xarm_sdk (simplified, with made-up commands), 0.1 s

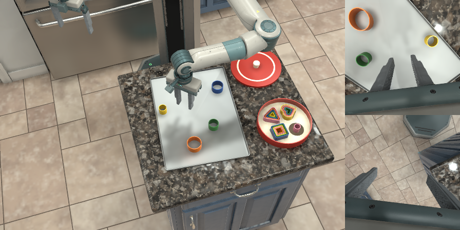R 469 -230 235, 0 0 -100, 0 100 0, 128. L 611 297 91, 0 0 -100, -16 -99 0, 43. Base. Camera 1483 633 1481, -49 -22 -84, -33 94 -6
right.set_servo_cartesian([469.4, -229.7, 235.1, -180.0, -0.1, 179.9])
right.set_gripper_position(850)
left.set_servo_cartesian([611.0, 296.6, 91.3, -180.0, 0.0, -9.4])
left.set_gripper_position(286)
base.move(0.0, 0.0, 0.0)

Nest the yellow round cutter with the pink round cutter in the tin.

right.set_servo_cartesian([469.4, -229.9, 235.1, -180.1, 0.0, 179.9])
left.set_servo_cartesian([618.8, 230.9, 79.3, -180.2, -0.1, -9.4])
